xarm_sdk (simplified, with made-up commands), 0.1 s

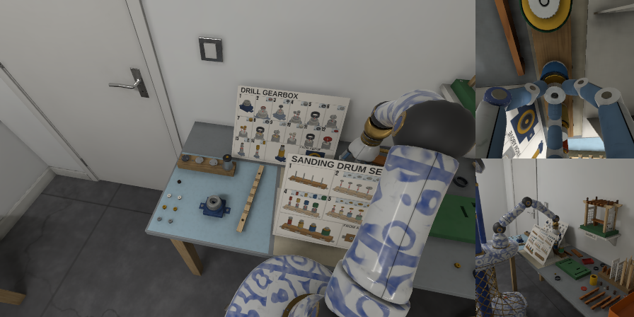R 579 -137 113, 1 -1 -100, -82 57 -1, 20, tips 0 -19 146, 17 9 146, -14 9 146. Base. Camera 14 166 780, 61 13 -78, 20 -98 0
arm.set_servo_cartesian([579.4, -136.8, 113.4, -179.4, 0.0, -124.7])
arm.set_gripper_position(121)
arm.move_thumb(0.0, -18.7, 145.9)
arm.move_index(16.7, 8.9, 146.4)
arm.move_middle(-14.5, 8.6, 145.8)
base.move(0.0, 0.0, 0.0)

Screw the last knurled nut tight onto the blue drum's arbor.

arm.set_servo_cartesian([580.5, -136.5, 112.2, -179.3, 0.2, -136.9])
arm.set_gripper_position(30)
arm.move_thumb(1.0, 4.3, 132.9)
arm.move_index(-11.4, -10.1, 125.4)
arm.move_middle(10.5, -6.4, 127.8)
base.move(0.1, 0.0, 0.0)
